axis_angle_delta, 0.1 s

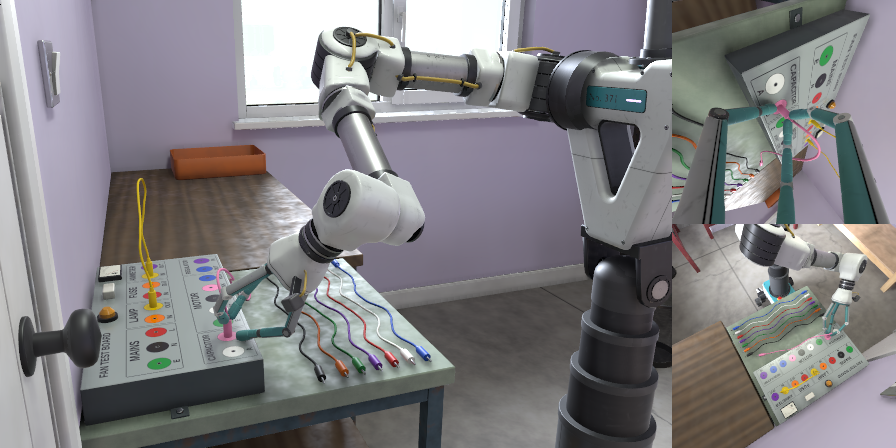R 655 -90 79, 49 -51 -71, 50 -50 71, 18, tips 0 -20 199, 7 12 197, -8 11 197. Base. Camera 767 720 474, -31 -91 -29, -95 32 -1

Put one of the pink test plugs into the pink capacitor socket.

position: -0.1 0.0 -0.3; rotation: 0.40 0.91 0.07 1.3; gripper: 1.8; thumb: 0.0 0.2 -0.1; index: 0.6 -0.5 0.2; middle: -0.6 -0.4 0.2
